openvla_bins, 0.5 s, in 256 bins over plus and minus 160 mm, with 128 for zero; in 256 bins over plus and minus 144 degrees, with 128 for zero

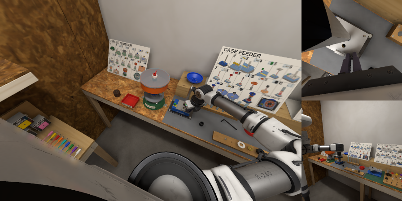R 257 67 742, -3 49 87, 97 -20 15, 8. Base. Camera 670, 0 -64 -77

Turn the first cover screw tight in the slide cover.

130 128 128 128 158 163 14 128 128 128
